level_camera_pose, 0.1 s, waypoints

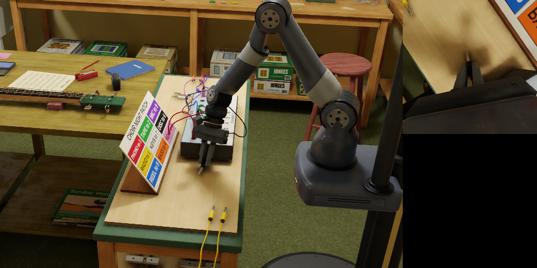R 35 954 1489, -19 90 -39, -90 0 43, 14. Base. Camera 998, 1 49 87, 100 -2 0
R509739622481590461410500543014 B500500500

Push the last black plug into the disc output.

R509739622480590461410498543000
